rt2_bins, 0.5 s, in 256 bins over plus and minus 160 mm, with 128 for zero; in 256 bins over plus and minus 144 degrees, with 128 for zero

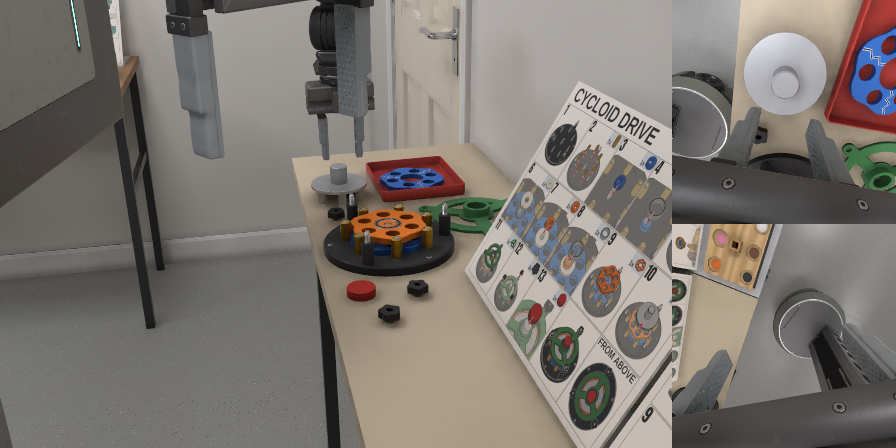R 394 -203 378, 0 0 -100, -66 -76 0, 110. L 331 612 96, 0 -1 -100, 97 23 0, 46. Base. Camera 491 -701 511, -12 91 -38, 99 11 -5

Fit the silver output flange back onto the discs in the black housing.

0 128 128 128 128 128 128 0 121 145 116 128 128 128 148 128 128 128
